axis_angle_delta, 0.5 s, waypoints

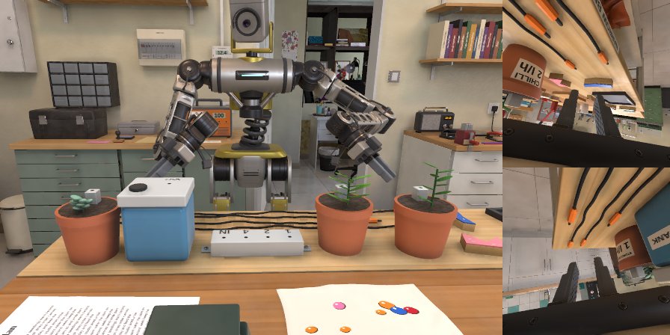R 453 -280 951, 38 -67 -64, 87 49 0, 25. L 436 378 950, 49 59 -64, -77 64 0, 26. Base. Camera 1290 -36 1206, -96 3 -26, 3 100 1

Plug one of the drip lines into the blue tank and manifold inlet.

right position: -0.3 0.6 -3.2; rotation: 0.24 0.11 -0.96 14.8
left position: 0.2 1.0 -3.2; rotation: -0.19 0.11 0.98 21.3; gripper: 2.3
base: -0.1 0.0 0.0
